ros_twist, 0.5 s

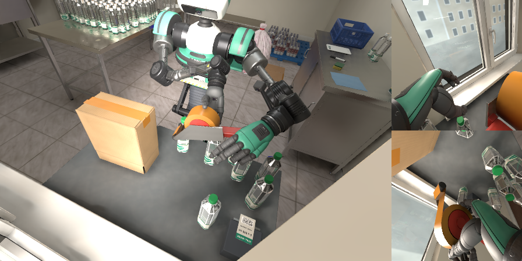R 542 209 380, 100 9 1, 0 16 -99, 96, tips 1 -12 121, 22 108 121, 3 107 122, -14 102 120, -30 92 108. L 649 313 391, 22 -49 -84, -89 25 -38, 57, tips 15 -11 125, 24 -83 125, 6 -83 125, -10 -40 66, -21 -39 60. Base. Camera 974 341 792, -66 -23 -72, -40 91 8

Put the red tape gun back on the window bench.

right_twist: {linear: {x: -0.001, y: -0.039, z: 0.026}, angular: {x: 0.17, y: 0.19, z: -0.20}}
right_gripper: {position: 0.089}
right_thumb: {thumb_x: 0.000, thumb_y: 0.000, thumb_z: 0.000}
right_index: {index_x: 0.000, index_y: 0.000, index_z: 0.000}
right_middle: {middle_x: 0.000, middle_y: 0.000, middle_z: 0.000}
right_ring: {ring_x: 0.000, ring_y: 0.000, ring_z: 0.000}
right_little: {little_x: 0.000, little_y: 0.000, little_z: 0.000}
left_twist: {linear: {x: 0.000, y: 0.000, z: 0.000}, angular: {x: 0.00, y: 0.00, z: 0.00}}
left_gripper: {position: 0.057}
left_thumb: {thumb_x: 0.000, thumb_y: 0.000, thumb_z: 0.000}
left_index: {index_x: 0.000, index_y: 0.000, index_z: 0.000}
left_middle: {middle_x: 0.000, middle_y: 0.000, middle_z: 0.000}
left_ring: {ring_x: 0.000, ring_y: 0.000, ring_z: 0.000}
left_little: {little_x: 0.000, little_y: 0.000, little_z: 0.000}
cmd_vel: {linear: {x: 0.000, y: 0.000}, angular: {z: 0.000}}
